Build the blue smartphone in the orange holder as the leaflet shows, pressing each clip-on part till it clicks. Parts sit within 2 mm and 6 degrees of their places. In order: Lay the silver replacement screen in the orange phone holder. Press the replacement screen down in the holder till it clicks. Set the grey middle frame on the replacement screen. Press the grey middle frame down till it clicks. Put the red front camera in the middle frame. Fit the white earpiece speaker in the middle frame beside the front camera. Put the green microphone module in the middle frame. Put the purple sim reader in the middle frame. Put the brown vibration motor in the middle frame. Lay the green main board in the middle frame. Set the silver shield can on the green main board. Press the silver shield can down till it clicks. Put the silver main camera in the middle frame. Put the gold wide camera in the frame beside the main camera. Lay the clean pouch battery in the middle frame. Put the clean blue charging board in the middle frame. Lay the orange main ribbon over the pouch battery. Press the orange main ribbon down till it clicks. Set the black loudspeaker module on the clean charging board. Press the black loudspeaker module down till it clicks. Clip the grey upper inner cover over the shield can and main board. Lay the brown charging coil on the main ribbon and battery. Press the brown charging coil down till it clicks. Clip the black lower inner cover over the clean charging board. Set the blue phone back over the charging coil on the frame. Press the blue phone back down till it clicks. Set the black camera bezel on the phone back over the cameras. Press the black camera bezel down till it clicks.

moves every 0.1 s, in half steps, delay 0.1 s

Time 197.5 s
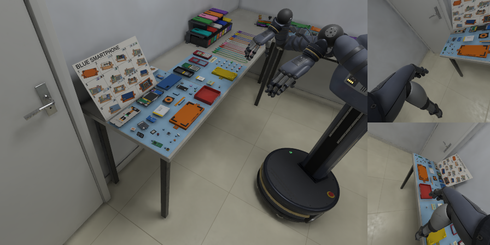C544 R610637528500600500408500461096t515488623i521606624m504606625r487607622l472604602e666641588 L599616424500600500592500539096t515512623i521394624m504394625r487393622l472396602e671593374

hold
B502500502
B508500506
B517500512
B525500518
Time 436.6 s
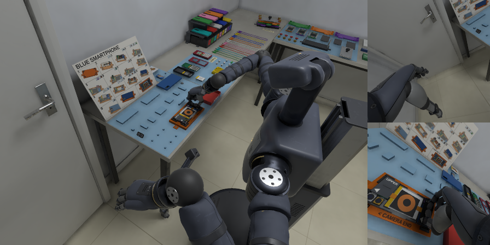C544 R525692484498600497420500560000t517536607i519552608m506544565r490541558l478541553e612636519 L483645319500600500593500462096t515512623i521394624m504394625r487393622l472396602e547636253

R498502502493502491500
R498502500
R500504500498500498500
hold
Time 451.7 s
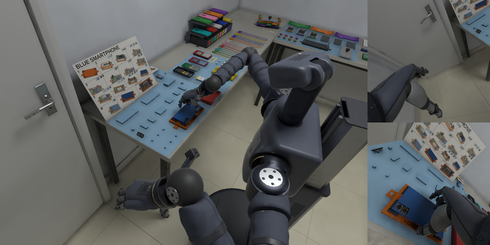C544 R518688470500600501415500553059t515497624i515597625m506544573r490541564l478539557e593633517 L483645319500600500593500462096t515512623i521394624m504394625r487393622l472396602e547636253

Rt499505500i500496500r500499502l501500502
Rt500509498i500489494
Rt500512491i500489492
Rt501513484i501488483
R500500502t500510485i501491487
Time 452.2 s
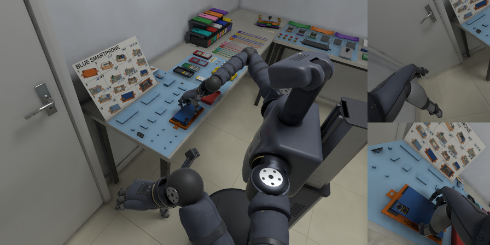C544 R518688470500600501415500553041t515509619i515584619m506544574r490540566l479539559e593633517 L483645319500600500593500462096t515512623i521394624m504394625r487393622l472396602e547636253

Rt500504492i501497493
Rt499503498i500499500
R500502500t500511498i501491498m500500498r500501498l500500498e500494500
R498504500t500503500i500496499m500499500r500500499l500499500
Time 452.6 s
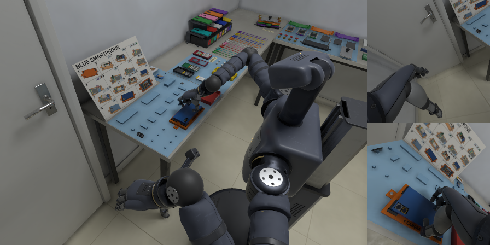C544 R518688470500600501415500553030t515516608i516578609m506544574r490540566l479539559e593633517 L483645319500600500593500462096t515512623i521394624m504394625r487393622l472396602e547636253

R498506502t501510496i502489495m500500498r500500498l500500499
R500510502498502500500t500495500i499505500m500500501r500500501l500500501
R500512502
R500512500t500493501
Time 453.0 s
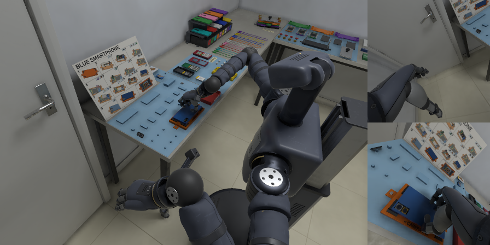C544 R517690471500600500416500554021t516522606i517572607m506544573r490540565l478539559e593632517 L483645319500600500593500462096t515512623i521394624m504394625r487393622l472396602e547636253

R500512500
R500510500
R500508500
R500506500
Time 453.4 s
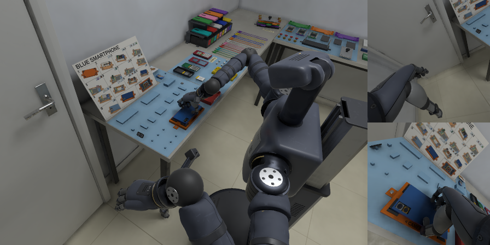C544 R517692471500600500416500554028t516517607i516577608m506544574r490540566l478539559e593634517 L483645319500600500593500462096t515512623i521394624m504394625r487393622l472396602e547636253

R500508500
R500510500
R500514500
R500518500
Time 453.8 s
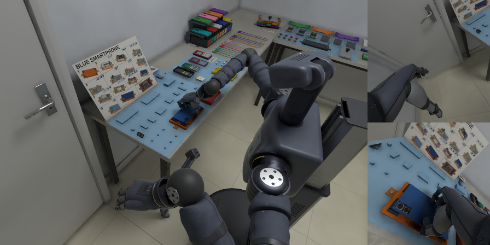C544 R517693471500600500416500554028t516517607i516577607m506544574r490540566l478539559e593634517 L483644318500600500593500462096t515512623i521394624m504394625r487393622l472396602e547636253

R500520502t500499500
R500524502
R500528502
R500532502
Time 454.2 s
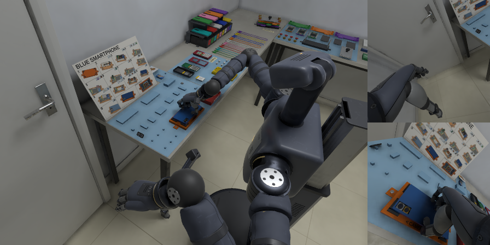C544 R517693470499600500416499554028t515518606i516577607m506544574r490540566l478539559e593635517 L483645318500600500593500462096t515512623i521394624m504394625r487393622l472396602e547636253

R500534502t501498501i500499502
R500538502
Rt502497501
hold
Rt503497501
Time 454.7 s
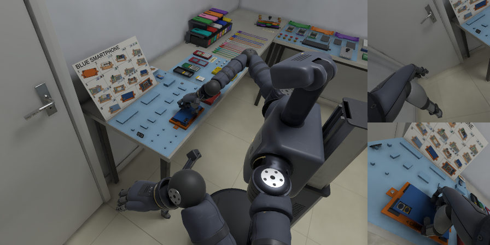C544 R517693470499600500416499554028t515518606i516577607m506544574r490540566l478539559e592635517 L484644318500600500593500462096t515512623i521394624m504394625r487393622l472396602e547636253

R501536504
R503526504t503497501i500499502
R502516502
R502504502t504497501
R502494500t503497501i499500502
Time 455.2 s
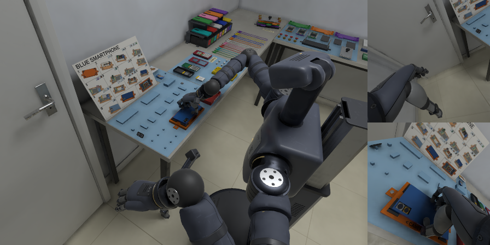C544 R517693471500600500416500554028t515517607i516576607m506544574r490540566l478539559e593635517 L483645318500600500593500462096t515512623i521394624m504394625r487393622l472396602e547636253

R502488500i499501502e500488498
R500486500t499501500
R500488500t498502499i500501499
Rt498502499i500500498
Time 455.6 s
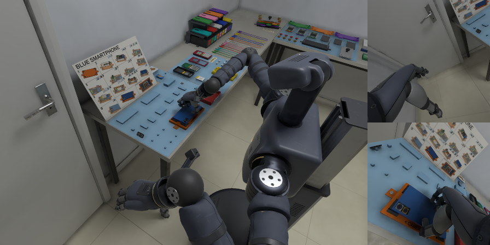C544 R517691471500600500416500554030t518515607i516577609m506544574r490540566l478539559e593633517 L483644318500600500593500462096t515512623i521394624m504394625r487393622l472396602e546637253

hold
hold
R491494493502500498500t500499501i500502500
R475488484506500497500t500499500
R452490467513500492500
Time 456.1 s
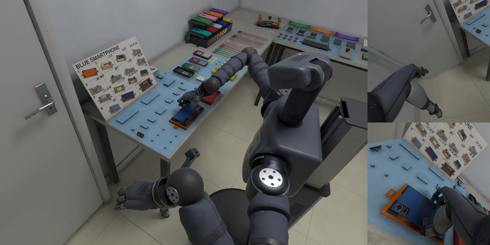C544 R517690470501600500416501554029t516517607i516577608m506544574r490540566l478539559e592632517 L483644319500600500593500462096t515512623i521394624m504394625r487393622l472396602e546636253

R432494452517500489500
R411496437522500486500e357474427
R398500427526500484500e347474398
R386502418530498481500e351480373
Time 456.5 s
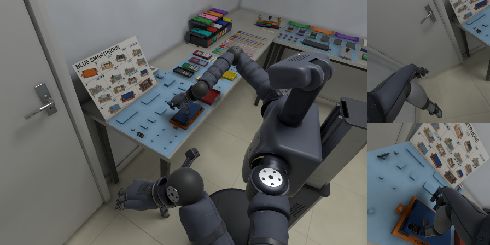C544 R503688461509599512416501554030t516516607i516579608m506544574r490540566l478539559e568628506 L483644319500600500593500462096t515512623i521394624m504394625r487393622l472396602e546636253

R382504415530498481500
R386502418530500483500
R395502425528500486500
R409510435522498486500e437540364
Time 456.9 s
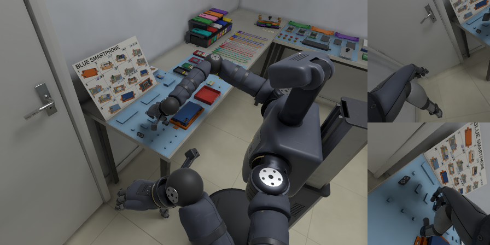C544 R478688444522592534416500554030t516516607i516579608m506544574r490540566l478539559e539626476 L483645318500600500593500462096t515512623i521394624m504394625r487393622l472396602e547636253

R423520447519498489500e458564383
R446530464515498494500e474564409
R468536479510498497500e487554441
R485532492e496540472
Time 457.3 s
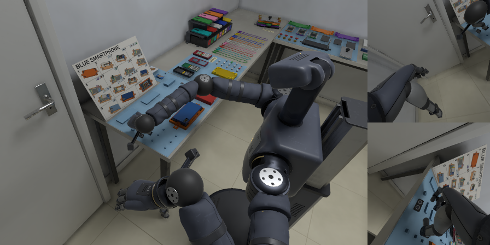C544 R462691432530583547416500554030t516516607i516579608m506544574r490540566l478539559e529637449 L483645318500600500593500462096t515512623i521394624m504394625r487393622l472396602e547635253

R494526501e499530494
R498514502500500502500e502520502
R500510502e503516504
hold
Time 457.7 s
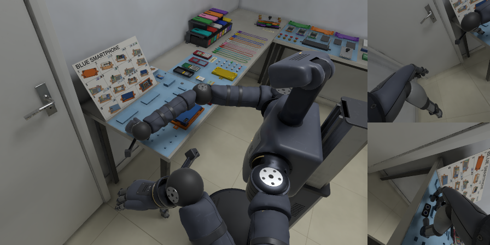C544 R460697431530582548416500554030t516516607i516579608m506544574r490540566l478539559e529644445 L483645319500600500593500462096t515512623i521394624m504394625r487393622l472396602e547635253

hold
hold
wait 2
R500504500
R500506500502500498500
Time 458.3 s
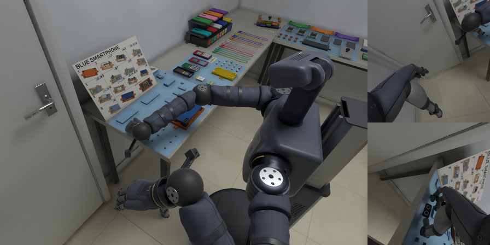C544 R460697431530582548416499554030t516516607i516579608m506544574r490540566l478539559e529645445 L483645318500600500593500462096t515512623i521394624m504394625r487393622l472396602e547635253

R500506500
R500504500500500500500
hold
hold
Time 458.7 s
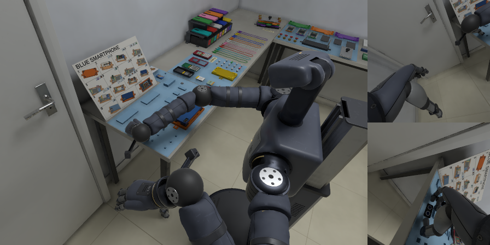C544 R460698431531582549416500554030t516516607i516579608m506544574r490540566l478539559e529646444 L483645318500600500593500462096t515512623i521394624m504394625r487393622l472396602e547635253

hold
Rt500505500i500495500
hold
Ri500495500
Rt501503500i501495500
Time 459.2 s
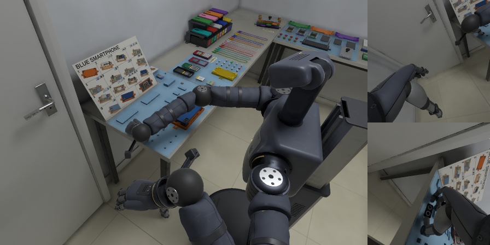C544 R460698431531582549416500554025t516519607i516575608m506544574r490540566l478539559e529646444 L483645318500600500593500462096t515512623i521394624m504394625r487393622l472396602e547635253

Ri501495500
Ri501495500
Ri501495500
Rt499499499i500498499
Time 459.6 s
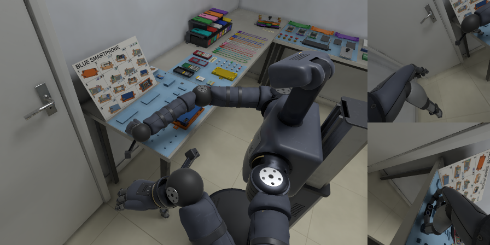C544 R460698431531582549416500554020t517522607i517570608m506544574r490540566l478539559e529646445 L483645318500600500593500462096t515512623i521394624m504394625r487393622l472396602e547635253

Rt499502498i500497498m500500497r500500497l501501498
hold
Rt500505499i500495499m500500497r500500497l501500497
Rt500504499i501495499m500500497r500500497l500500498
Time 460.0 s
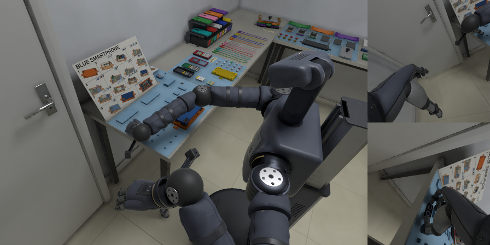C544 R460698431531582549416500554021t517521606i517570608m506544572r490540564l479540558e529646444 L483645318500600500593500462096t515512623i521394624m504394625r487393622l472396602e547635253

Rm500500497l500500498
Ri501494498m500500497r500500497l500500498
hold
Rm500500497r500501498l500501498
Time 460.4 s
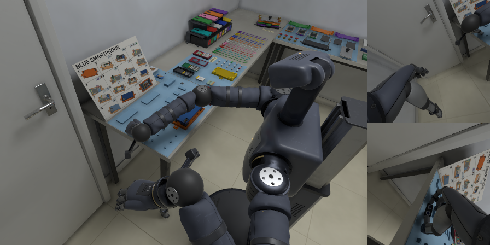C544 R460698431531582549416500554020t517522607i517570608m507544568r490540561l479540555e529646444 L483645318500600500593500462096t515512623i521394624m504394625r487393622l472396602e547635253

hold
hold
hold
R500496500
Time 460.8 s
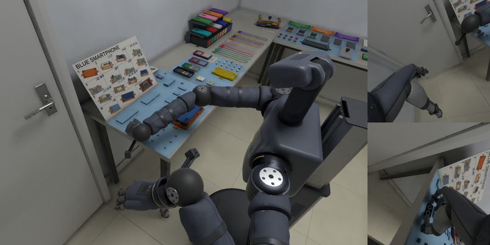C544 R460698431531582549416500554020t517522607i517570608m507544565r490541559l478541553e529646444 L483645318500600500593500462096t515512623i521394624m504394625r487393622l472396602e547635253

R500490500
R500480500
R504472501498496498500
R513462504494492499500
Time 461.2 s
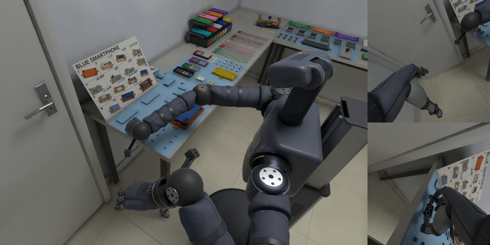C544 R460695431531582548415500553020t517522607i517570608m507544565r490541559l478541553e528645445 L483645318500600500593500462096t515512623i521394624m504394625r487393622l472396602e547635253

R526464512488482498500t500503499r500501499
R541476520479470495500
R559488527471458494500
R576494533464446491500e568502652
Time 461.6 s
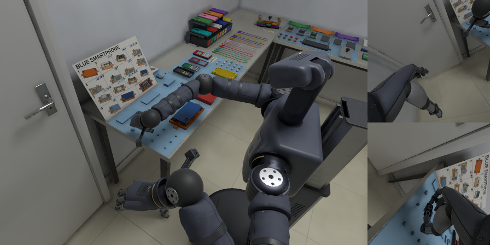C544 R467689434524587543407508537020t517522607i517570608m507544565r490542558l478541553e531641460 L483645318500600500593500462096t515512623i521394624m504394625r487393622l472396602e547635253

R589498537456436489500e590512654
R595498540452430489500e616528650
R600498543450426489500e631538632
R602500545448424488500e638536608
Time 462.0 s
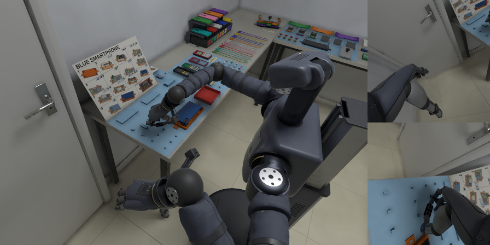C544 R486689441514596523403518485020t517522607i517570608m507544565r490542558l478541553e550643493 L483644319500600500593500462096t515512623i521394624m504394625r487393622l472396602e547636253

R595500542450426487500
R585498540454432489500
R572500534458442492500
R561506527465452493500
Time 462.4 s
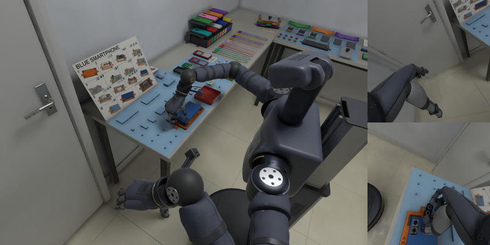C544 R506689449517598497427511433020t517522607i517570608m507544565r490542558l478541553e576651511 L483645319500600500593500462096t515512623i521394624m504394625r487393622l472396602e547636253

R546510521473462494500
R528512514483476495500
R513510508491488495500
R505508503
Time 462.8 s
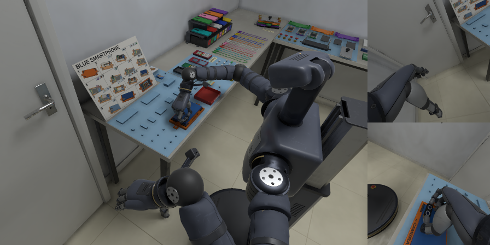C544 R515691453523596485445500416020t517522607i517570608m507544565r490542558l478541553e585656514 L483645319500600500593500462096t515512623i521394624m504394625r487393622l472396602e547636253

hold
hold
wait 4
R502500500503498508500
R502500500506496515500
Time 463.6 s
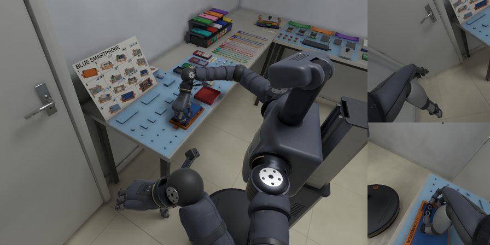C544 R515691453524596485446500416020t517522607i517570608m507544565r490542558l478541553e585656514 L483645319500600500593500462096t515512623i521394624m504394625r487393622l472396602e547636253

R500502500
R500504500501500504500
R500506500
R500504502
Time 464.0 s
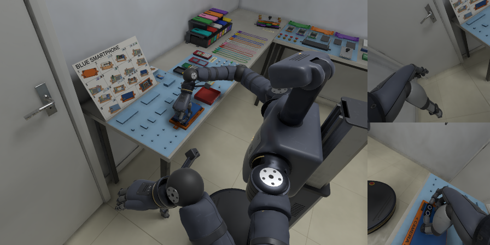C544 R515692453517598488448499415020t517522607i517570608m507544565r490542558l478541553e587656514 L483645319500600500593500462096t515512623i521394624m504394625r487393622l472396602e547636253

R500502500
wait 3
Rt499502499i500497499
R500500500t499500500i500499500
R500498500t500498500i500502500
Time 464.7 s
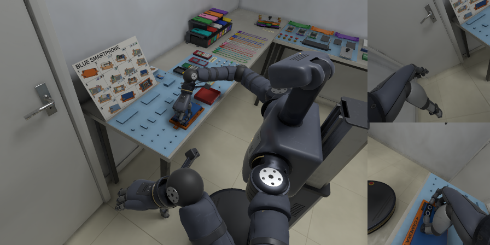C544 R515692453517598488447498415020t517522607i517570608m507544565r490542558l478541553e587657514 L483645319500600500593500462096t515512623i521394624m504394625r487393622l472396602e547636253

R500496500t500497500i500503500
R500492500t500497500i500505500m500500501r500500501l500500501
R500492500t500499500m500500505r500500503
R500492500t500500499i500502499m500500506r500500504l500500502
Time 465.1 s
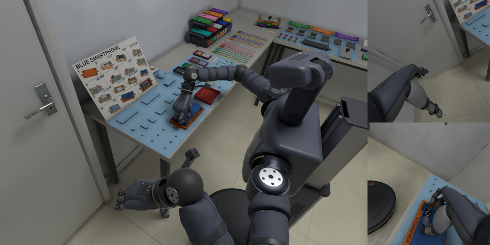C544 R515691453517598488447498415024t517519607i517573608m507544565r490542558l478541553e587656514 L483645319500600500593500462096t515512623i521394624m504394625r487393622l472396602e547636253

Rm500500506l501498503
R500498500m500500504l501498503
Rr500500502l500499504
Rm500500502l500500502
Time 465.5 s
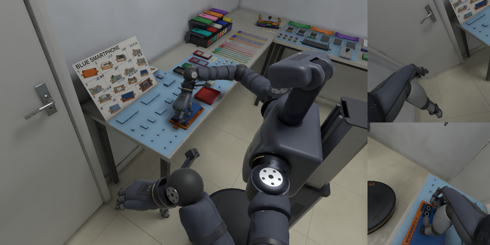C544 R515690453517598488447498415025t517519606i517575607m507544573r490542562l479539556e587656514 L483645319500600500593500462096t515512623i521394624m504394625r487393622l472396602e547636253

Rr500500502l500500502
Rt500504500i500496500r500498503
R500500500503500506500t500509500i500492500
R500500500508500511500t500508498i501492497m500500499r500499500l500500499
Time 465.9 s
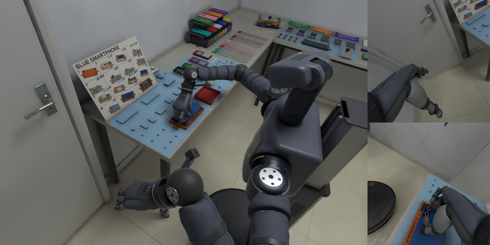C544 R515690453516598488447498415022t517521606i517572607m507544574r490541566l478539559e587656514 L483645319500600500593500462096t515512623i521394624m504394625r487393622l472396602e547636253

R500502502512500514500t499499500i500498500m499500500r499500500l501500500
R500504502515500518500t500500501i500497501r500501500
R500504500513500518500t500500501r500500501
R500502500508502513500t501503500
